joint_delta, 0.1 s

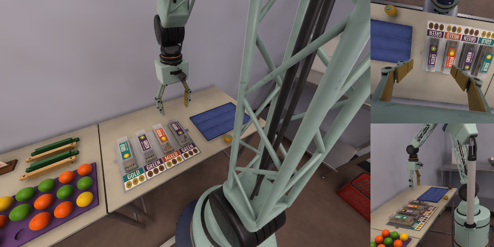R joints 5 9 128 0 43 -5, 533 -42 1072, 0 0 -100, 0 100 0, 131. Torso joints 63. Base. Head -30 46. Camera 50 170 1493, 60 -35 -72, -50 -87 0

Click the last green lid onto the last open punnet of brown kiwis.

R500499483500521500500
